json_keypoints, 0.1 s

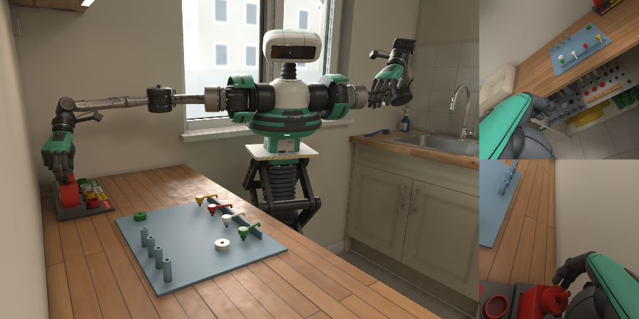R 244 -804 131, 0 0 -100, 100 -7 0, 42, tips 14 19 124, 24 75 125, 6 76 125, -10 40 66, -21 39 59. L 298 236 337, 0 0 -100, -46 89 0, 96, tips 15 12 123, 21 -106 124, 4 -106 125, -13 -107 122, -28 -104 102. Base. Camera 1295 -510 438, -94 23 -26, 24 97 0
{"right": {"points": [244.2, -803.7, 250.8, 212.7, -801.6, 130.9, 274.7, -806.3, 130.6], "thumb": [14.5, 18.6, 124.0], "index": [24.1, 75.3, 125.2], "middle": [6.5, 76.2, 124.9], "ring": [-10.0, 40.3, 65.8], "little": [-21.4, 38.5, 59.3]}, "left": {"points": [298.1, 236.6, 457.5, 271.1, 287.7, 337.4, 324.7, 184.9, 337.5], "thumb": [15.1, 12.0, 123.1], "index": [21.1, -105.7, 124.2], "middle": [4.0, -106.2, 125.3], "ring": [-12.5, -106.9, 121.5], "little": [-28.1, -104.4, 102.2]}, "base": [0.0, 0.0, 0.000]}

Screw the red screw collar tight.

{"right": {"points": [244.5, -803.8, 250.4, 221.2, -802.3, 130.6, 266.2, -805.8, 130.3], "thumb": [15.5, 28.6, 124.0], "index": [24.2, 65.3, 125.2], "middle": [6.5, 65.2, 124.9], "ring": [-10.1, 40.3, 66.1], "little": [-20.7, 38.7, 58.8]}, "left": {"points": [298.7, 236.2, 457.4, 271.6, 287.4, 337.3, 325.3, 184.6, 337.4]}, "base": [0.0, -0.2, 0.000]}
